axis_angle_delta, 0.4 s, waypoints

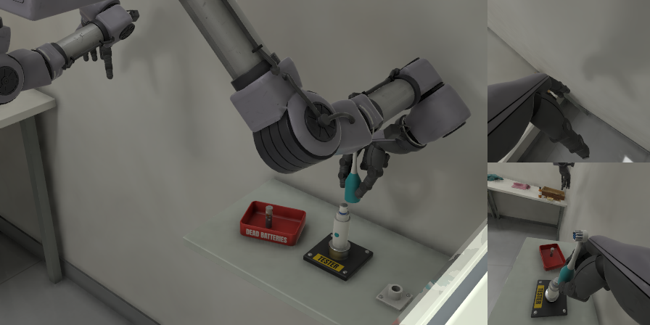R 351 -386 165, -31 13 -94, 38 93 0, 22, tips 15 27 124, 22 64 125, 5 64 126, -12 43 55, -28 40 51. L 376 346 196, 4 2 -100, -45 -89 -3, 96, tips 15 12 123, 26 -105 124, 5 -106 125, -16 -106 122, -40 -102 103. Base. Camera -555 -872 818, 66 55 -52, 64 -77 1

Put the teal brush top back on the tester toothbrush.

right position: -0.9 0.5 -0.3; rotation: -0.22 -0.97 0.00 1.9; gripper: 0.7; thumb: 0.3 2.8 -1.0; index: -0.1 -1.5 -0.5; middle: 0.0 -1.5 -0.6; ring: 0.0 0.0 0.0; little: 0.0 0.0 0.1
left position: 0.0 0.0 0.0
base: 0.0 0.0 0.0
